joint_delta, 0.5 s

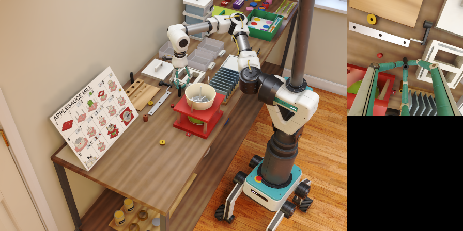R joints 91 140 -72 116 -76 93 -21, 182 -578 847, 0 1 -100, -100 1 0, 14, tips 0 -12 199, 12 7 199, -13 7 199. Torso joints 155. Base. Camera 1379 442 2119, -54 -48 -69, -67 75 0

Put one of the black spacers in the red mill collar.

R438464665476576588543486t500503499i494497497m505497499 B500500500
